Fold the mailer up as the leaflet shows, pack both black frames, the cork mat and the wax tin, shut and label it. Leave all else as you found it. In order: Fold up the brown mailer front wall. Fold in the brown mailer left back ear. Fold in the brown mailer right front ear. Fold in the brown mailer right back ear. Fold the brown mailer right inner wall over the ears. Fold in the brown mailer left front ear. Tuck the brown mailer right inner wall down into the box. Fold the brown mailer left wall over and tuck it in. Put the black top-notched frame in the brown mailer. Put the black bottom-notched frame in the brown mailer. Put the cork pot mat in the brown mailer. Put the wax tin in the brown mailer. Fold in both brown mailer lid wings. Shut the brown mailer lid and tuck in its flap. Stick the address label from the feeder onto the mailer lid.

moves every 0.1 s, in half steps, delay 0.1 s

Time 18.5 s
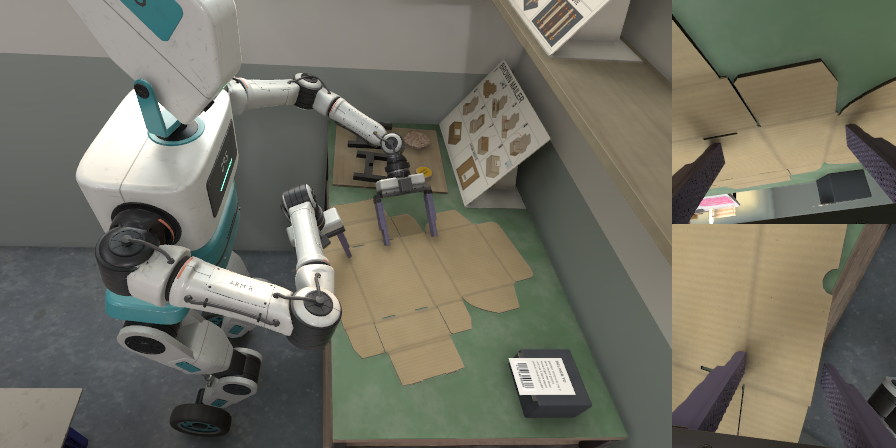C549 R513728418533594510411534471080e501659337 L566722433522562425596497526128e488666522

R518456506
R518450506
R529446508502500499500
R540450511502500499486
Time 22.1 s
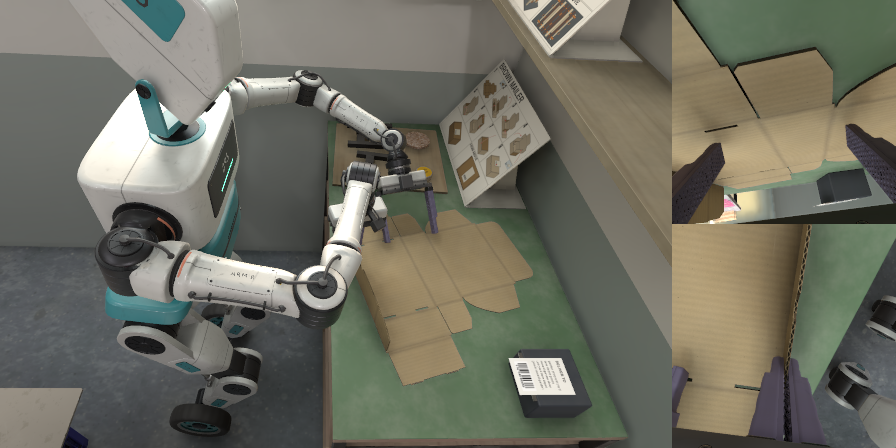C549 R524716415500600501404500471003e503652342 L566715434522564427597496526128e488661524

R509488511510518501500 L508442533499498514500
R509486511511518503500 L511460552496496521500
R509488511511518503500 L512472565494494529500
R507488512513518502500 L512482570494494532500
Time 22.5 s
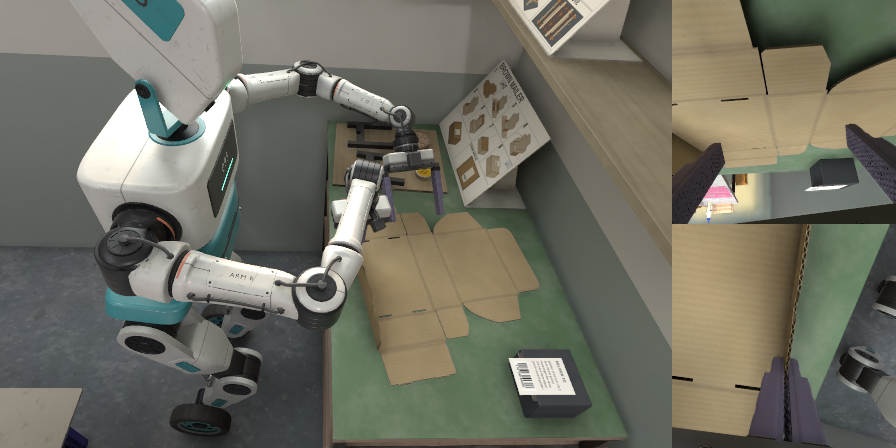C549 R526713417500600507401501483003e503651341 L567704443516565426595509529128e489657524

R508488514515518502500 L514490564494496529500
R510488513516518504500 L511508552496496524500
R507490512516518504500 L507526535497496518500
R505492511514518503500 L503546517499498510500
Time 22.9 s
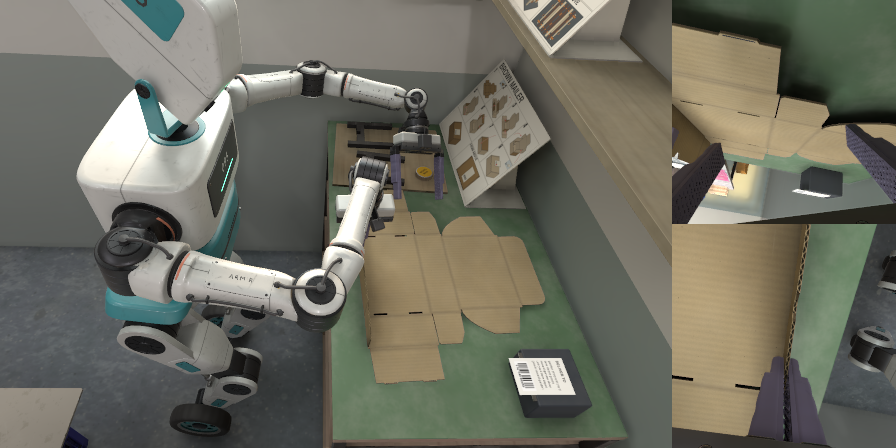C549 R528710419500599513400501495003e503651340 L570703456505564423590530531128e493657519

R504494510513514502500 L500560504500500504500
R504498507511510503500 L500556500
L502542499
R499502503 L501522497
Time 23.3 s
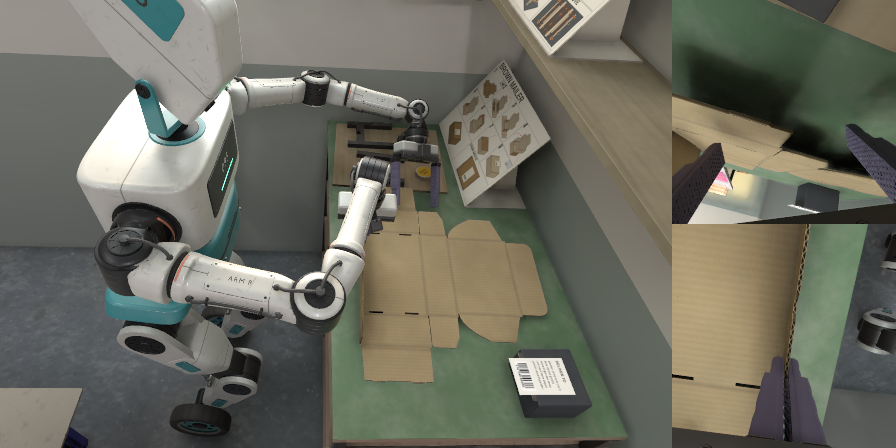C549 R529708420501599517400501503003e502651339 L570715457503564423589533531128e494662516

hold
hold
hold
L500500484e500494500
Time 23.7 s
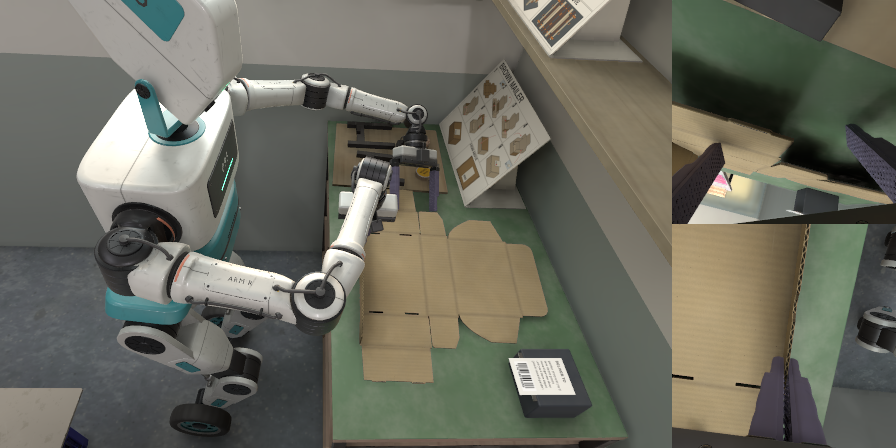C549 R529709420501599517400501502003e502651339 L570716457503564423589533531128e494662516

L500500465e502494496
L499500449
L498502443
L496500439
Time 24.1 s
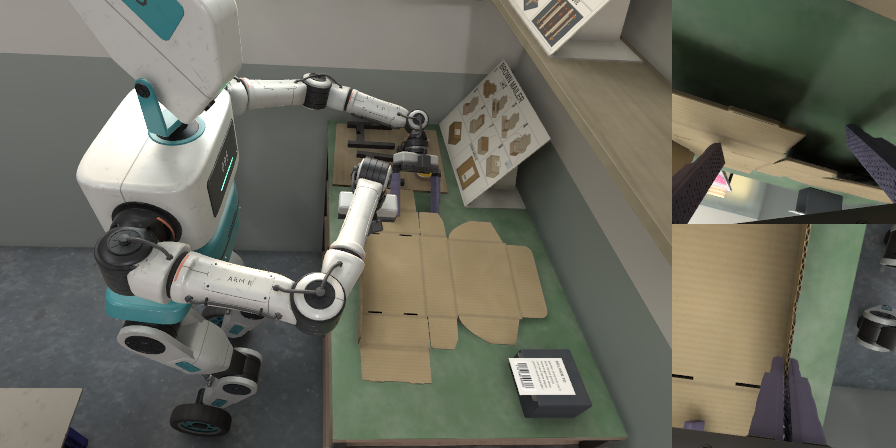C549 R529709420501598517400500503003e502651339 L570717447503564423589533531128e495662514

L496500439
L499500440
L497500438
L496500437
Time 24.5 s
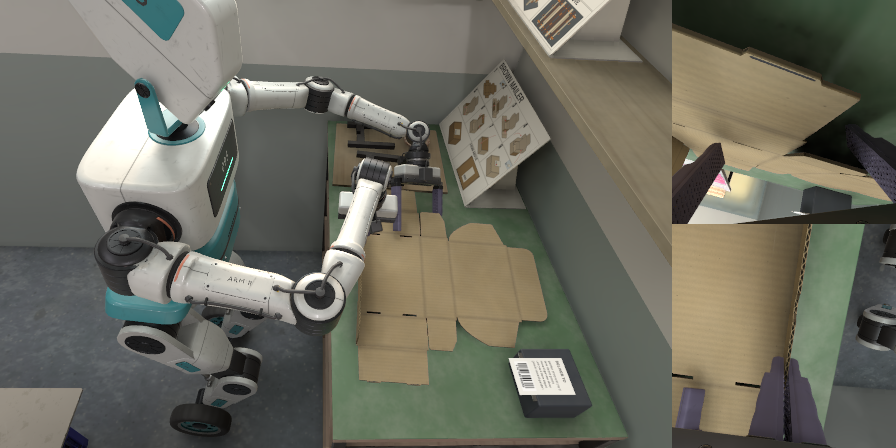C549 R529709420501598517400500505003e502651339 L569717434503564424589533531128e497662511

R499502503 L496500439
R499508505500498500500 L497500448
R500516507496498500500 L498500462499502498483
R500522507491498501500 L503506482496508490500
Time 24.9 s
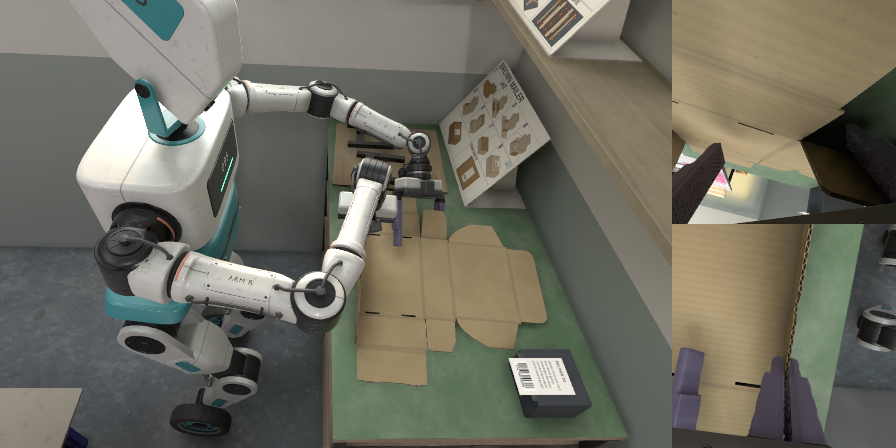C549 R529710421501599515400500506003e503652341 L569717423504564423589532531128e499663507

R499526510488496500500 L501512495496518482474
R499526510486494499500 L502514503495524477500
R501526509486494499500 L503516505494526475493
R498522508487494501500 L505516504493528474500
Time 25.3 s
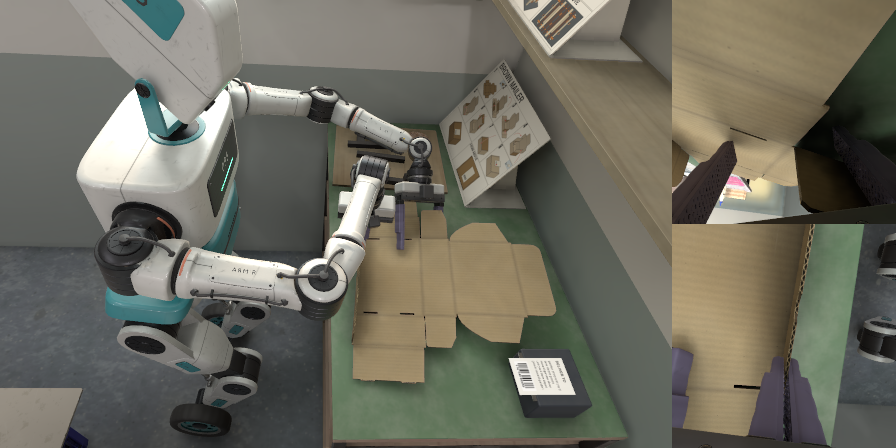C549 R529716422501600505400500507003e503652348 L570719423501561421597519516096e500666504

R497514507489492502500 L504520502493528474500
L508520505495524473500
R499512505 L508522505498522473482
L504520502501516478500
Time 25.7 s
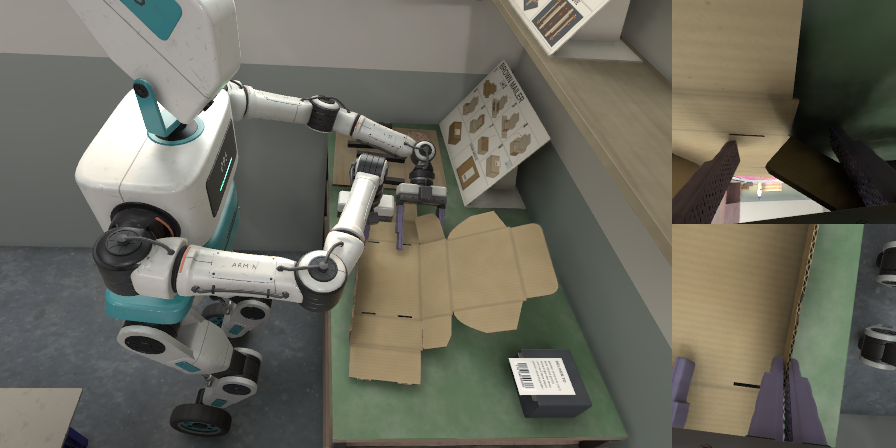C549 R529717422501600502400500507003e503652351 L571722424497557418600504499078e501669497

L493514497502512485489
L493514497502510485500
L484518496502510485494
L480522494502510485500
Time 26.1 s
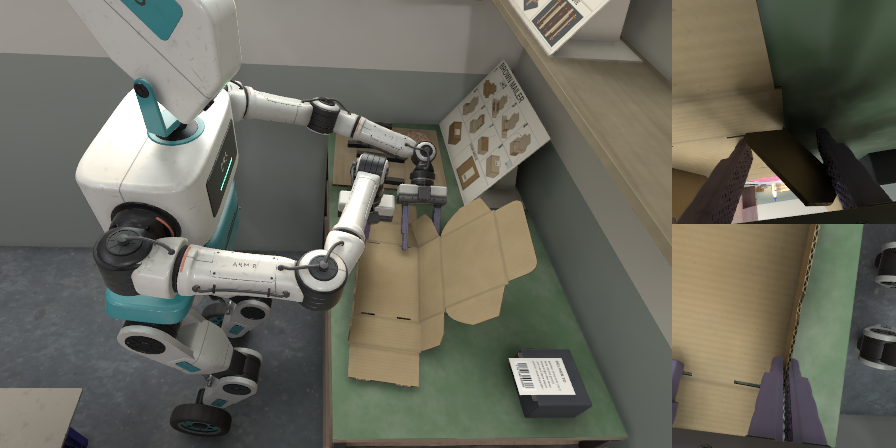C549 R529717422500600502400500507003e503652351 L570722424498556417600495494063e501670499

L477526493503512486500
L480530494504512491500
L482534494505510492500
L486534497
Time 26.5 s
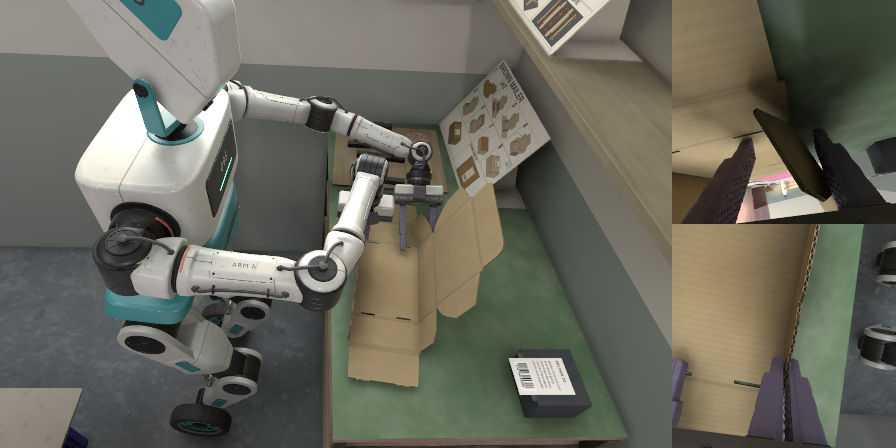C549 R529717422501600502400501507003e503652350 L568721424497555417599489489062e499671501

hold
hold
R500510507497492502527
hold
hold
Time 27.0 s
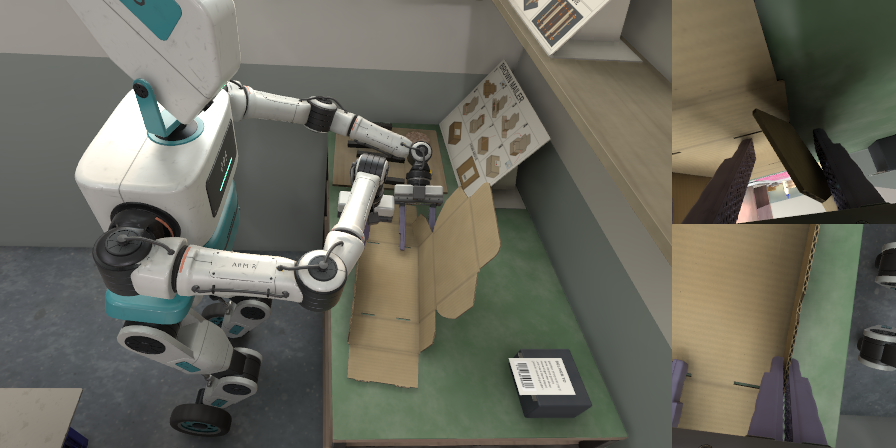C549 R529717422500600502400500508003e503652351 L568721424497555417599488489062e499671501

hold
hold
hold
R500500488503500493510
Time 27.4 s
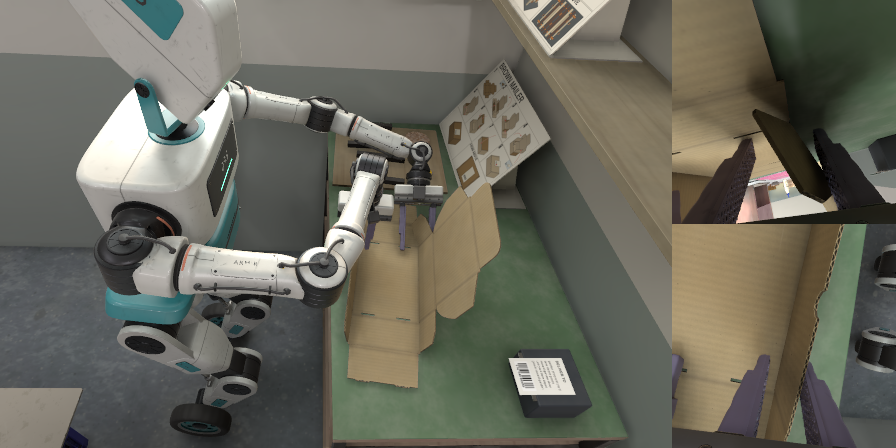C549 R529718423500600501400500504030e503652352 L568721424497555416599488489062e499671501

R499498475511504484500
R496498455515506479500
R494498440516506476500
R493500423513504483500
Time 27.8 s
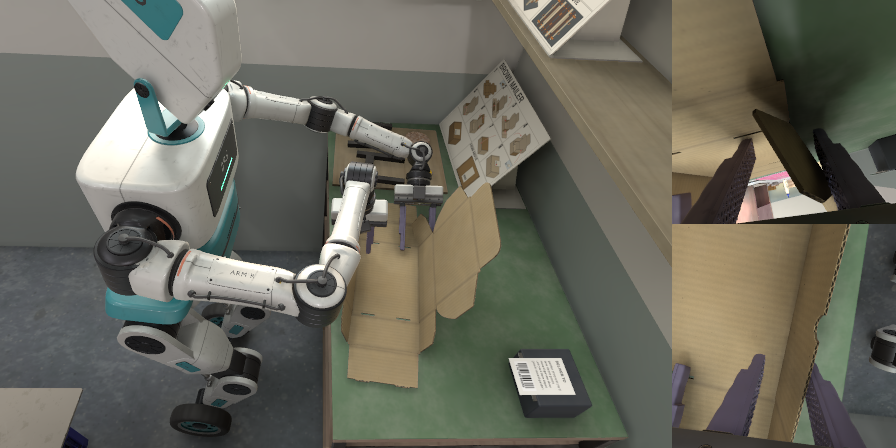C549 R528717416513599509401512508040e501653334 L568721424497555416599488489062e499671501

R489502401506502494500
R489504385
R489504378
R490504380
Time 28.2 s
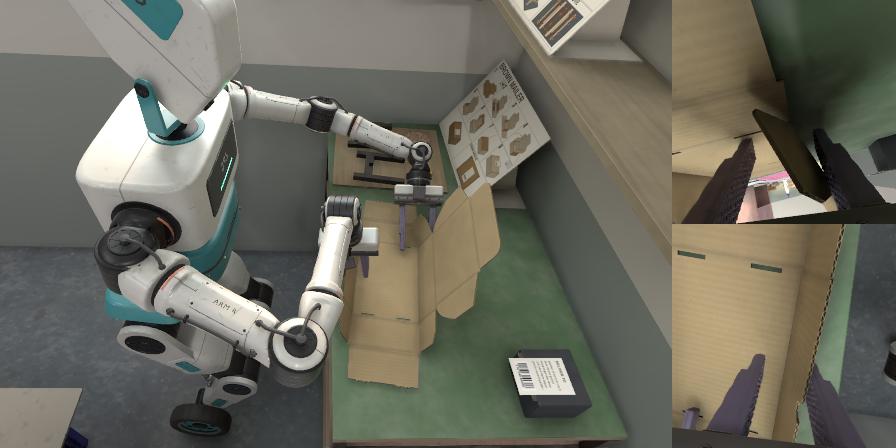C549 R525718394519597513402518510040e491653310 L568721424497555416599488489062e499671501

R490506384
R494508398499500503500
R501506422500500504500
R518508449505500509500
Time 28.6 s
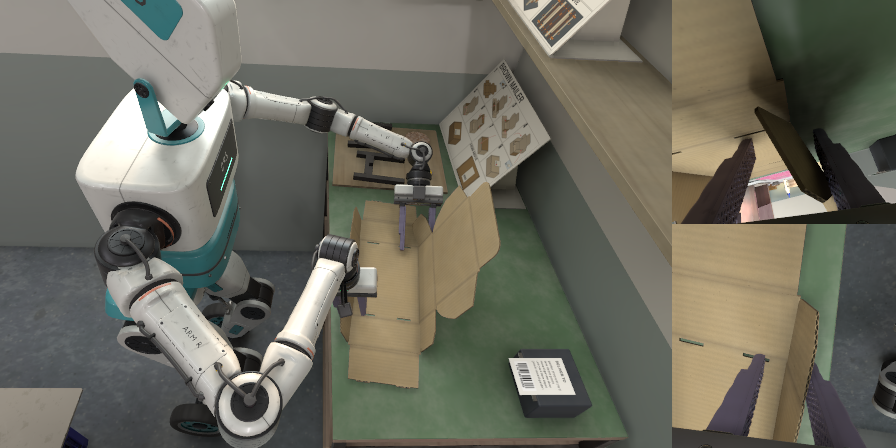C549 R523719370518597513402517510040e477653294 L568722424497555417599489488062e499671501

R540512469509500515500
R555512490510498517500
R564506513507498512500e537502534
R561504535e546500545
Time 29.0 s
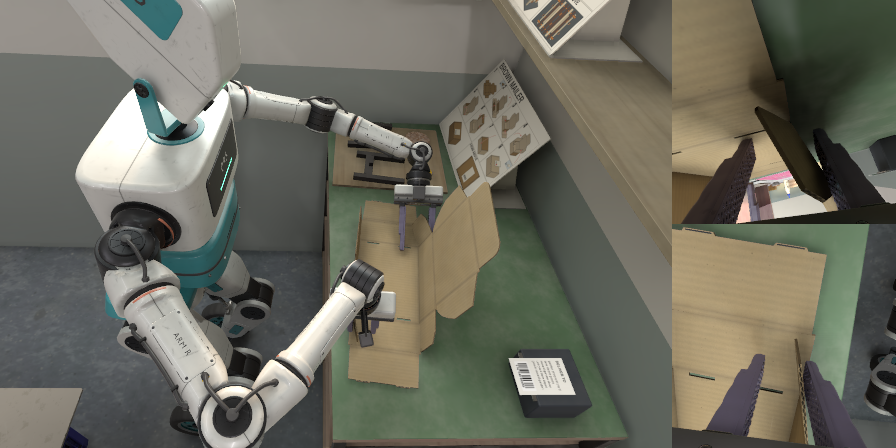C549 R532720365507598520401506510041e480654296 L568722424497555417599488488062e499671501

R549502557e547500551
R529502562e541500548
R512500554
R503500524502502499487
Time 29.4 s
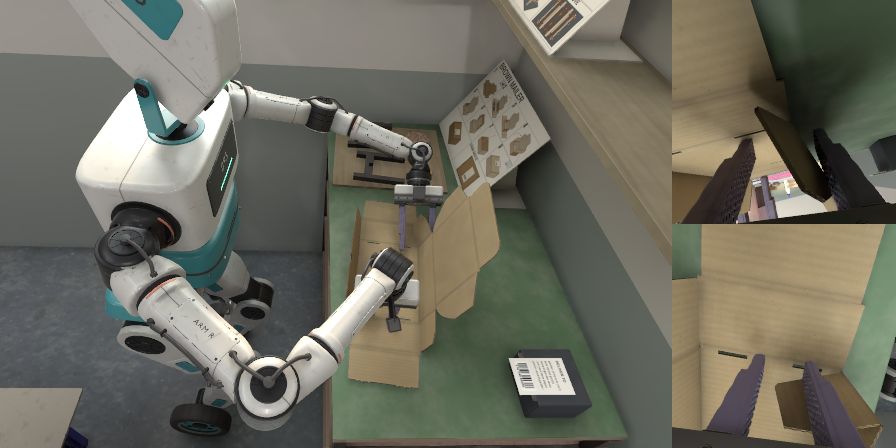C549 R540720377506598520401505510040e489653307 L568722424497555417599489488062e499671501

R501502486
R501502448500500500460 L490534499507502496500
R502498419500500500500
R509492408503500498500
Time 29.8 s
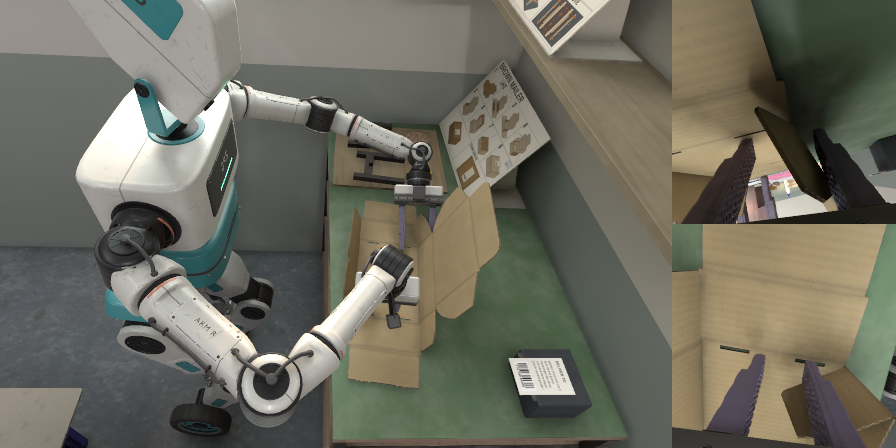C549 R540720371507598520401505510024e484653301 L568722424497555417599488489062e499671501

R520488410507498493500
R531490427513496487500
R539494446520496479500
R547498457524496474500
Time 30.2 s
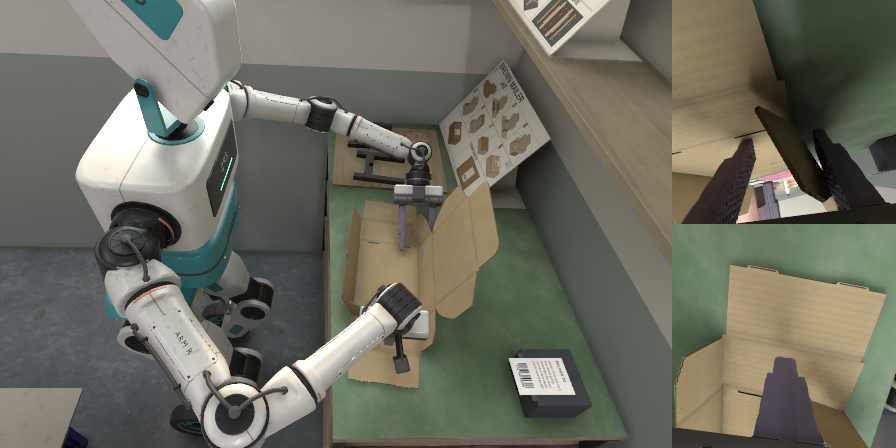C549 R545718354514595528401512509000e473654291 L568721424497555417599488489062e499671501

R551498464524496474500
R559500471525494475500
R575500477521494478500
R574502490517496482500
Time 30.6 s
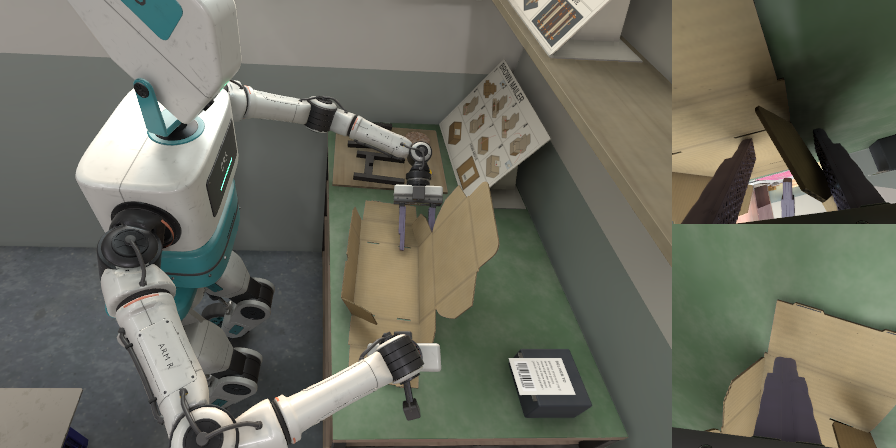C549 R557717346530584546405529509000e468658288 L568721424497555417599488489062e499671501

R560502510510498489500
R535502530501500495500
R513502553496502498500
R493502561492502498500
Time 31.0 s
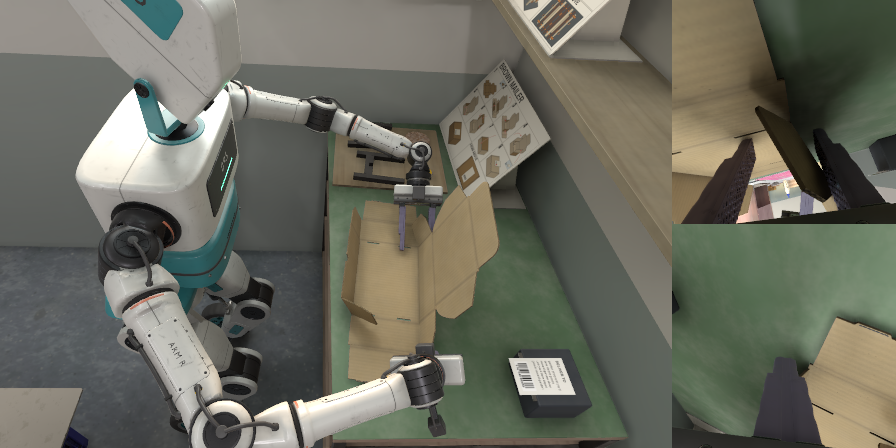C549 R568717350535579551407535510000e474660293 L568721424497555417599488489062e499671501

R476500561488504500500e508484502
R463502555482508502500e506474499
R454504547474510504500e512476504
R455506553473510505500e530482522
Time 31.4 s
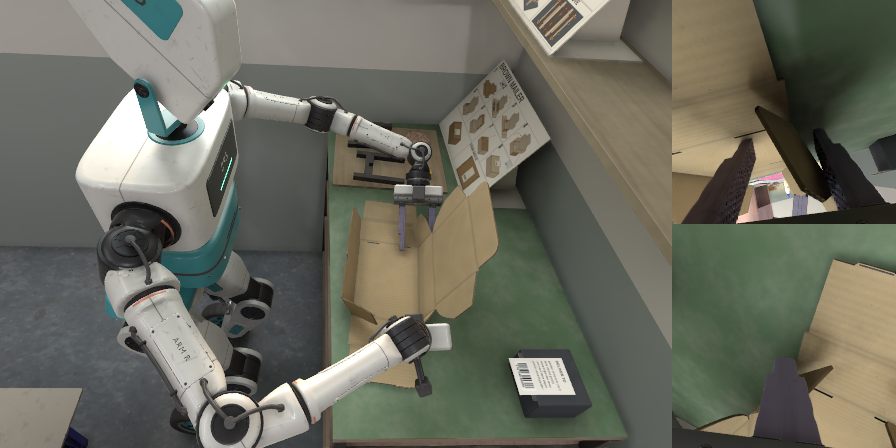C549 R562716362537584540407536510000e475656293 L567721423497555417599488489062e499671501

R470508565474510504500e545488538
R486504565480508503500e551490549
R501500556
R507500538498500501500
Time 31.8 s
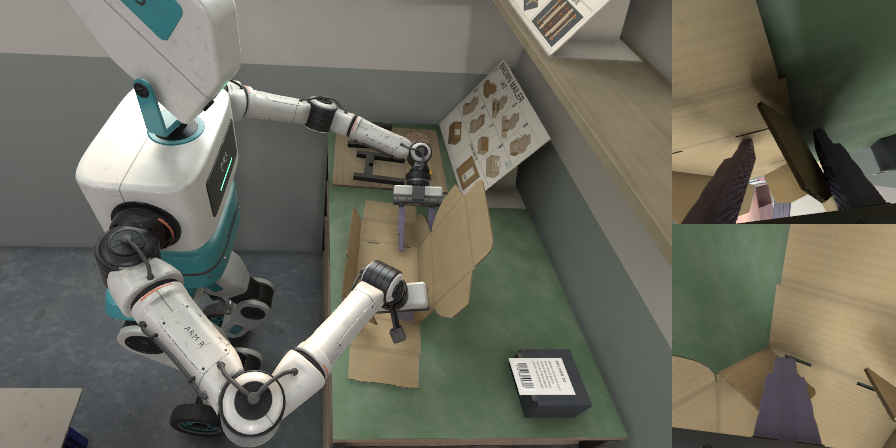C549 R556717375538590523407536510000e485654302 L567721423496555417599488488062e499671501

R505502516
hold
hold
hold
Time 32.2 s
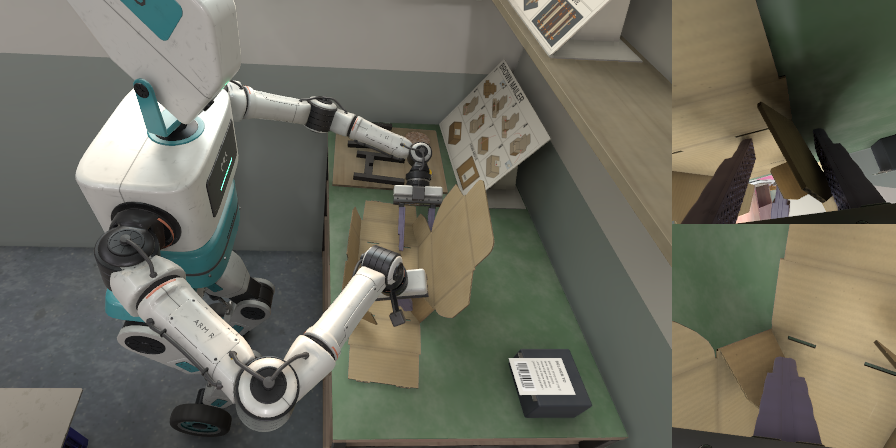C549 R557717378537590522407536510000e486654303 L567722423496555417599488488062e499671501

hold
R504504500
hold
hold
hold
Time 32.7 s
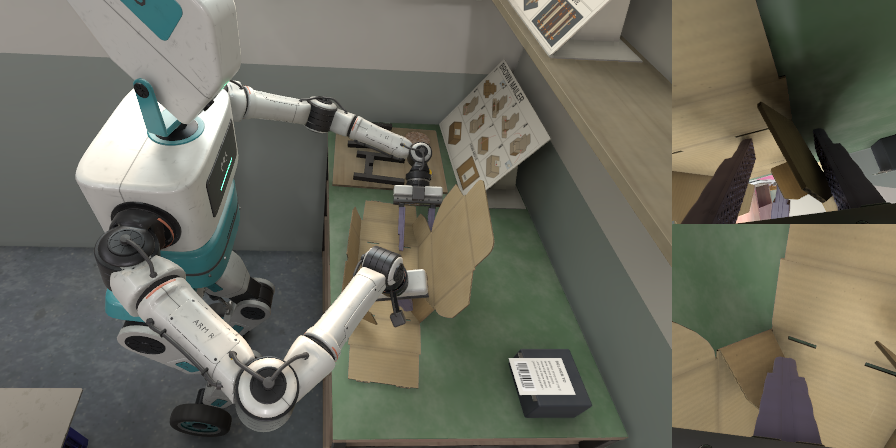C549 R557717378537590523407536509000e486654304 L567722423496555417599488488062e499671501

R500504481
R497504460503500501500
R488502442504498500500
R476502430503498501510
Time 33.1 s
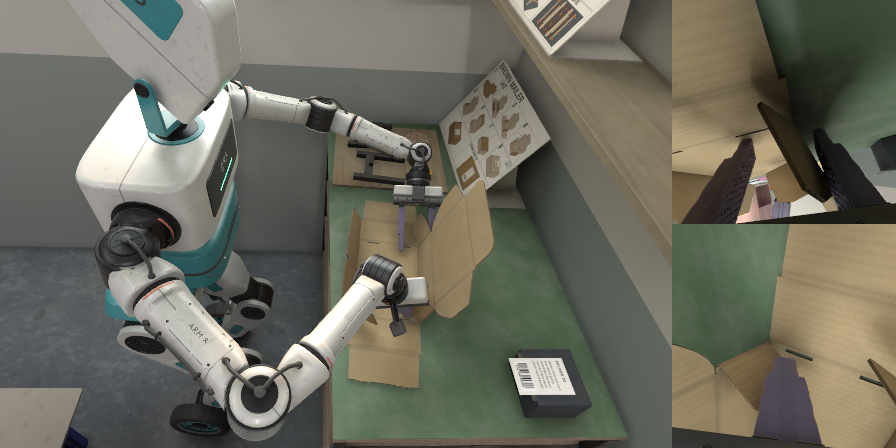C549 R555717371538589524407536510000e481654298 L567722423496555417599489488062e499671501

R462504422500498504508
R455506419496498509510
R462508418488498519500
R472510419483498527514
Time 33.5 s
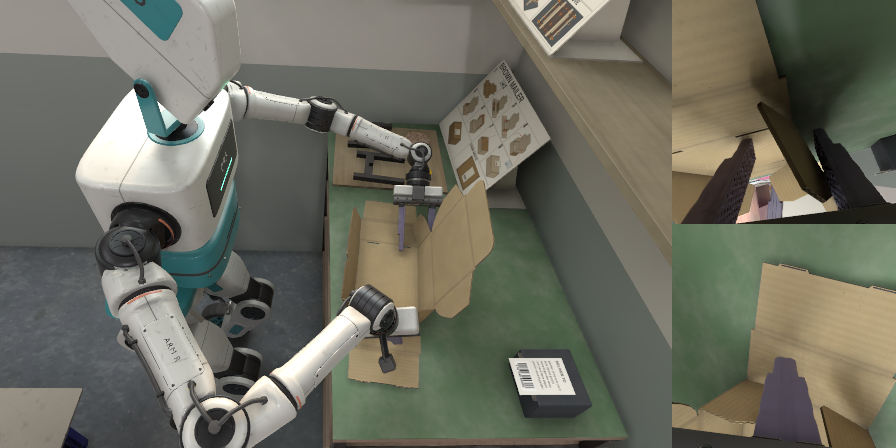C549 R547718353531593522405530507010e470652288 L567722423496555417599488488062e499671501

R478510422481498530500
R480512425479498531500
R482510429478498530500
R485510434482498528500
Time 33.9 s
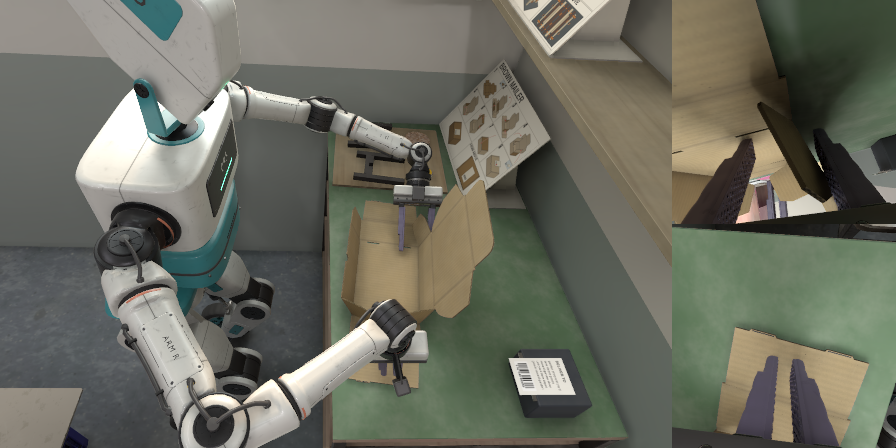C549 R542720336509599508400509503014e473650290 L567722423496555417599488488062e499671501

R491514451486498520500
R494522471489500513500e513494511
R498532489
R502532503
